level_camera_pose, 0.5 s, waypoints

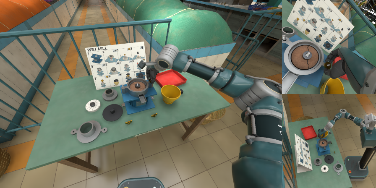R 58 397 476, 0 100 0, -30 0 95, 22, tips 14 26 125, 24 63 125, 7 65 126, -10 43 56, -22 42 51. Base. Head -3 47. Camera 572, 0 74 67, 100 0 0
R515599369500600500470500595022t500500500i500500500m500500500r500500500l500500500 B500500500 E500500

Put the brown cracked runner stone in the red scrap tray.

R514595369500600500469500595050t501486500i500517500m500516500r500499504l501499505
